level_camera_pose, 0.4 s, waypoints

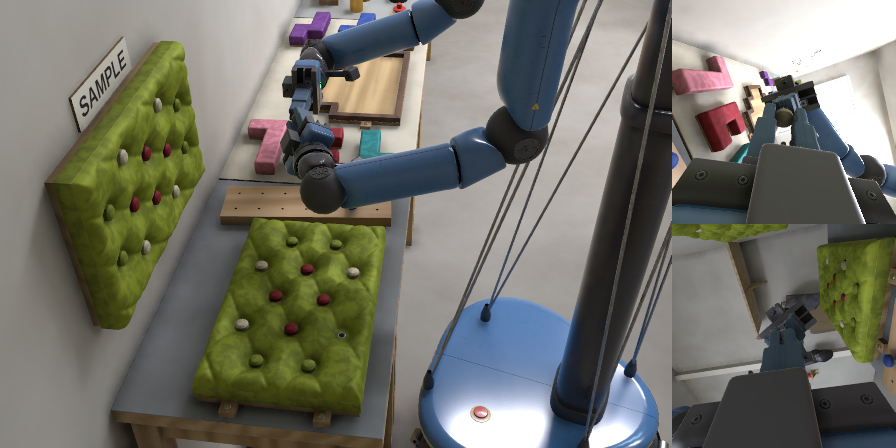R -94 691 1194, -15 0 -99, 0 100 0, 3. L -91 691 1163, -22 -1 98, 49 -86 10, 21. Base. Camera 886, -2 63 78, 100 3 0
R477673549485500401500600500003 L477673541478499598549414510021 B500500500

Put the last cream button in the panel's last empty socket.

R476673548485500401500600500018 L477673541478499598549414510000
